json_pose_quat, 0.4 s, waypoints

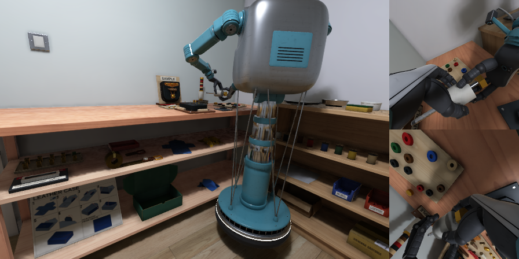R 479 182 938, 71 70 -1, 0 -1 -100, 43, tips 15 18 124, 25 76 126, 5 75 125. L 498 200 944, -19 -20 -96, -72 69 0, 60, tips 16 -9 125, 21 -84 126, 4 -84 125. Base. Camera -1001 443 996, 97 -4 -24, -3 -100 5
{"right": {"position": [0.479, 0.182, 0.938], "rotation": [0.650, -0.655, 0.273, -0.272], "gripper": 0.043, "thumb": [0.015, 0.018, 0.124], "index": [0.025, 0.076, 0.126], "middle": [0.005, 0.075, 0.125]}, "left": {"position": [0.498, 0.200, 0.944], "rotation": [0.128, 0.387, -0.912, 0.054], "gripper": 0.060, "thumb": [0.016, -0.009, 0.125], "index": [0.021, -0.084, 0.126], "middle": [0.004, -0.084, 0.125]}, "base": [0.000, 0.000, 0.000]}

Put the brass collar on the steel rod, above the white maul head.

{"right": {"position": [0.479, 0.183, 0.939], "rotation": [0.651, -0.654, 0.272, -0.272], "gripper": 0.028, "thumb": [0.017, 0.046, 0.117], "index": [0.022, 0.059, 0.122], "middle": [0.005, 0.060, 0.121]}, "left": {"gripper": 0.070, "thumb": [0.015, -0.003, 0.125], "index": [0.021, -0.089, 0.126], "middle": [0.004, -0.089, 0.125]}}
